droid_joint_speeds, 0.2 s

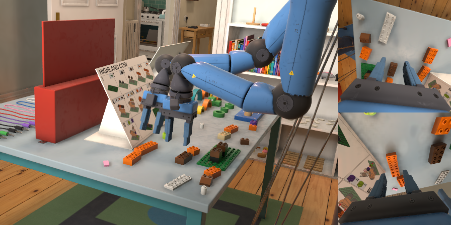R joints -26 28 58 16 -76 -60, 548 86 79, 3 32 -95, -99 11 1, 46. L joints -6 -5 108 0 -103 -80, 400 180 103, 0 -1 -100, 100 6 0, 49. Torso joints 733. Base. Camera -66 1207 520, 42 -86 -29, -89 -46 7

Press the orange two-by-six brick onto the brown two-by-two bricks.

[-0.04, 0.14, -0.45, 0.06, 0.33, -0.07, 0.51, 0.02, 0.00, -0.01, 0.00, 0.00, -0.02, 0.48, 0.000, 0.000, 0.000, 0.00]
